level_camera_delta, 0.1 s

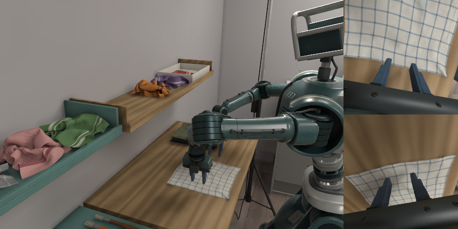R 219 653 1272, -10 97 -23, 91 0 -40, 40. L 118 653 1035, 11 97 24, 91 0 -41, 39. Base. Camera 1509, 0 33 94, 100 -1 0

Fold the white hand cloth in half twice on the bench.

R498514498499500501500 L501514502 B500500500
